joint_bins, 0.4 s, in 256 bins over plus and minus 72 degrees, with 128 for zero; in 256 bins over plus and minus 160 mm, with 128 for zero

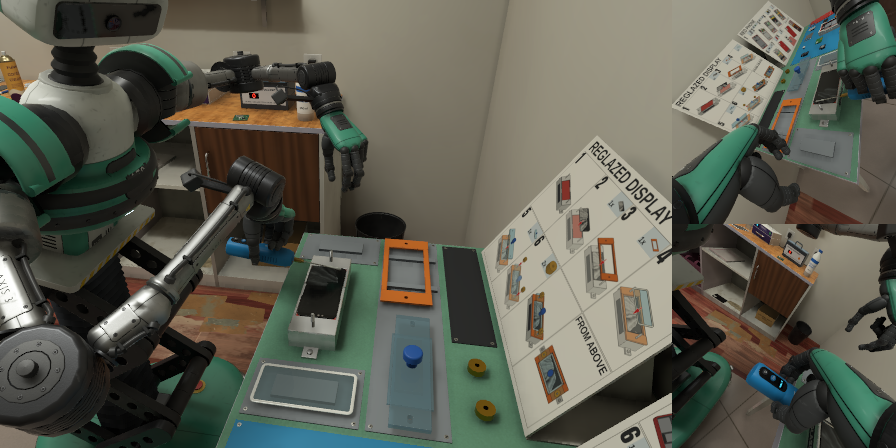R joints 64 42 -55 123 90 -78 -19, 360 -14 60, -13 -1 -99, -3 100 0, 26, tips 15 27 123, 23 68 125, 6 68 125, -10 34 91, -21 39 94. L joints 90 74 -70 123 89 -61 3, 482 185 122, 1 -1 -100, -70 71 -1, 42, tips 15 -18 124, 24 -75 125, 6 -76 125, -10 -40 66, -21 -39 60. Torso joints 171. Base. Camera 595 -656 513, -12 85 -51, 99 15 1

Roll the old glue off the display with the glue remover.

126 138 130 128 137 128 117 30 128 128 128 128 128 128 128 128 128 130 128 122 128 128 128 128 128 128 128 128 128 128 113 128 128 128 128 128 128 128 128 128 128 128 128 128 128 128 127 128 128 128
